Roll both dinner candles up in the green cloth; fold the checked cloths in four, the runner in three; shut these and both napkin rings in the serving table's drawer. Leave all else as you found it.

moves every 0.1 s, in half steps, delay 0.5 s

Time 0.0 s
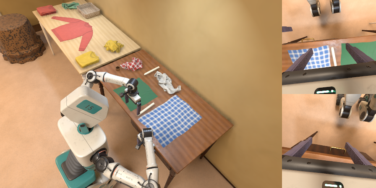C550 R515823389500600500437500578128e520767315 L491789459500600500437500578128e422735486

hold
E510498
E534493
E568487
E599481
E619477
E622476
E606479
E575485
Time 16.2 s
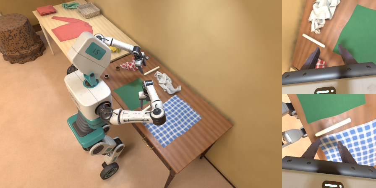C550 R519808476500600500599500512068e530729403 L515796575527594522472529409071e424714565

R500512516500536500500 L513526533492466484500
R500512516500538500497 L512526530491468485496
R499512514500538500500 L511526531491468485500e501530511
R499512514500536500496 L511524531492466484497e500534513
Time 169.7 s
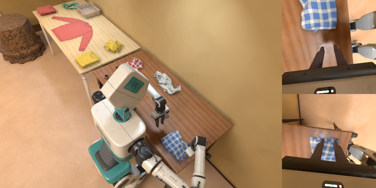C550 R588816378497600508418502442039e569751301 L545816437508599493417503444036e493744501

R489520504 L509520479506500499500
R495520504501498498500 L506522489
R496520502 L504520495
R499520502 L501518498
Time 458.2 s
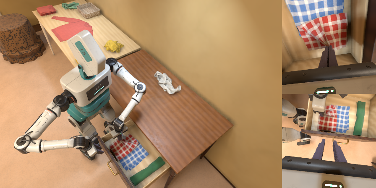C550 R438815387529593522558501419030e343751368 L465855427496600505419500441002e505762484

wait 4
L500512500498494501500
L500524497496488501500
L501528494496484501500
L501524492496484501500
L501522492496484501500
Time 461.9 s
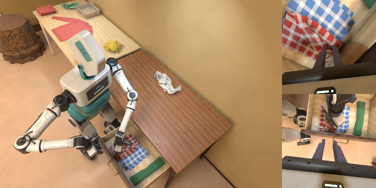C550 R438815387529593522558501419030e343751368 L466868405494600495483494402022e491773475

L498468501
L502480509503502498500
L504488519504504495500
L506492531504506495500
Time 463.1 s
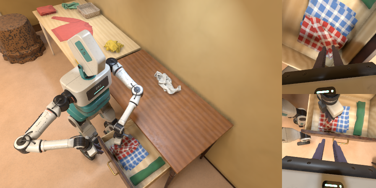C550 R438815387530593522558501419030e343751368 L468855416500600499478499403022e500764479

L490530500497480500503
L491534502496476501500
L493532500496478501504
L493530500497480500500
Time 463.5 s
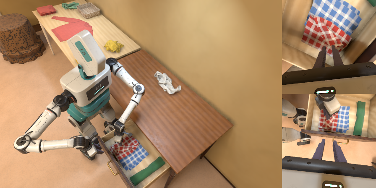C550 R438815387529593522558501419030e343751368 L469855419500600500476500403022e503763481

L494528502497480500500
L496524501496482501500
L497522502498486501500
L498520501498492501500
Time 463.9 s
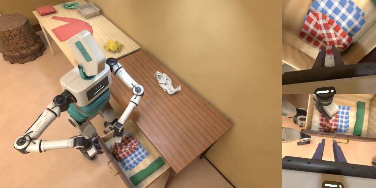C550 R438815387529593522558501419030e343751368 L467861419500600498490498401026e502766481

L499518498500498500503
L500516500500500500500
L500516500
L501514502
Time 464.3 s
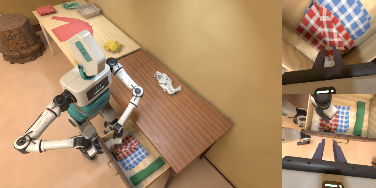C550 R438815387529593522558501419030e343751368 L466867420500600496504496400026e501770482

L500514500
L500512500
L500510500
L499508498
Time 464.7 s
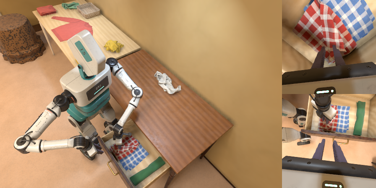C550 R438815387529593522558501419030e343751368 L466871419500600496506496400029e500772482

L499506498
L500504500
hold
hold
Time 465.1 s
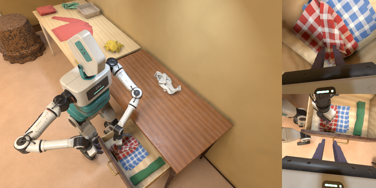C550 R438815387529593522558501419030e343751368 L466874420500600496506496400029e499774482

hold
L500502500497500500500
L500504500494500499500
L500504500494500499500
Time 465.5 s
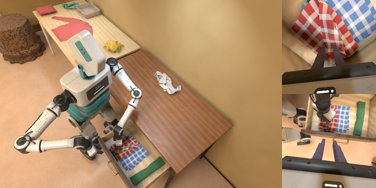C550 R438815387529593522558501419030e343751368 L466875419500600495506495400029e498775482

hold
L500502500497500500500
hold
L500500500500500500497
hold
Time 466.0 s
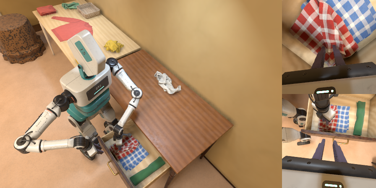C550 R438815387529593522558501419030e343751368 L466875419501600493506493400029e499775483

hold
hold
L502500499
L500500497
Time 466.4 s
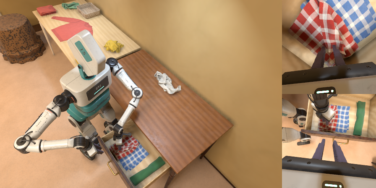C550 R438815387529593522558501419030e343751368 L466876419501600491506491401029e500775483

L499500496500500500495
hold
L500500497500500500497
hold
L500502497500500500497
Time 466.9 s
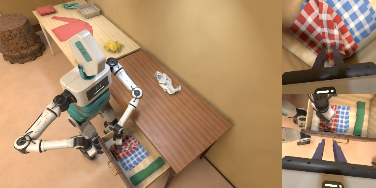C550 R438815387529593522558501419030e343751368 L466876419501600491506491401026e499775483

L501502494
L501500494500500500497
hold
hold
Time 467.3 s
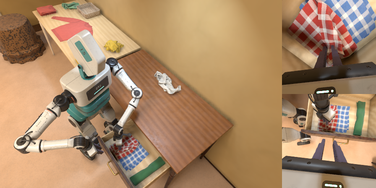C550 R438815387529593522558501419030e343751368 L466876419501600491505491401018e499775483

hold
hold
hold
L500500500500500500494
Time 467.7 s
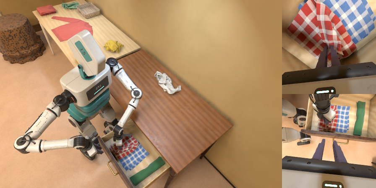C550 R438815387529593522558501419030e343751368 L466876418501600491506491401012e498775482

L498500501500500500494
L500500503500500500494
L501500502
hold
L500500500500500500495
hold
L500500500
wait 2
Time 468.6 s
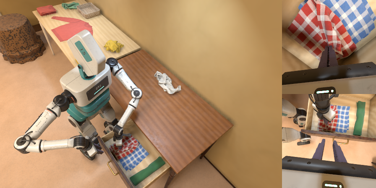C550 R438815387529593522558501419030e343751368 L466876418501600491505491401003e499775482

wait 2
L502496503503502500500
L503490508506506501500e502488496
L506488511506508501500e505484496
L506488511506508501500
L507488510506508501500
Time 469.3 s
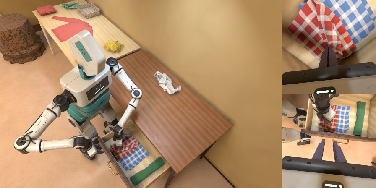C550 R438815387529593522558501419030e343751368 L466876418501600491505491401002e499775482

L504488509506508501500
L506488511507508500500
L504490509507508500500
L504494505
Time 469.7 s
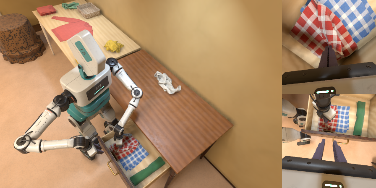C550 R438815387530593522558501419030e343751368 L467874420500600495501495400002e499773482

hold
hold
hold
hold
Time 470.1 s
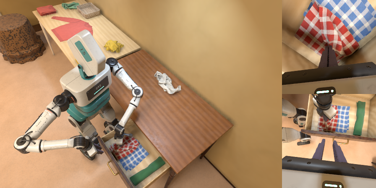C550 R438815387529593522558501419030e343751368 L468871422500600499495499400002e500771482

L504498512503510498500
L508494524504520495500
L510492527505524494500
L510494527507524492500
L509496526508524494500
L509496526506524495500
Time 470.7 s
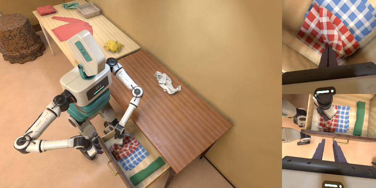C550 R438815387529593522558501419030e343751368 L468871422500600500494500400002e500771482

L511496524506522495500
L511498524508522494500
L511498522509522496500
L510498520509522496500
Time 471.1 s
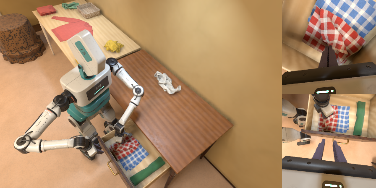C550 R438815387529593522558501419030e343751368 L470869428505600503478504403002e502768483

L512500519506520495500
L510502517506520495500
L510502517508518497500
L510502517508518497500
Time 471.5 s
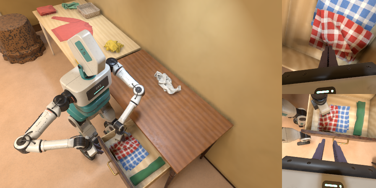C550 R438815387529593522558501419030e343751368 L473869433510599507462510408002e503766483

L510502517509518496500
L509504516509518496500
L511506514508516497500
L511506514508516497500
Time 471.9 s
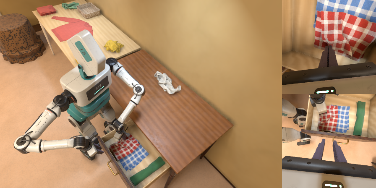C550 R438815387529593522558501419030e343751368 L475868437514598511448517416002e503765483

L511506514508518497500
L510508513509518496500
L511510512510516497500
L510510510509514498500
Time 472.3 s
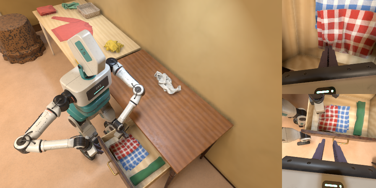C550 R438815387529593522558501419030e343751368 L477869441519597515438524425002e503765482

L505506506504508499500
hold
hold
hold
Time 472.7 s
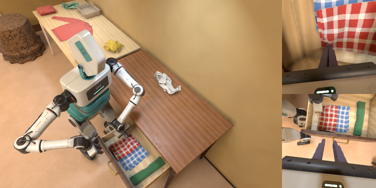C550 R438815387529593522558501419030e343751368 L480871444524596518430529435002e502765481

L505502504502500496500
L509504506504500495500
L508508507504500495500
L505508506504500495500
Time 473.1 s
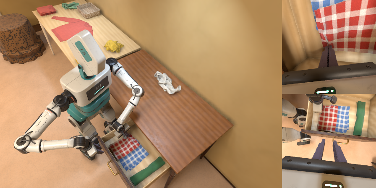C550 R438815387529593522558501419030e343751368 L481872445526595520426533441002e501766481

L501508502
L499510498
L499510498
L498508497500500500510
L498504497500500500506e498510501
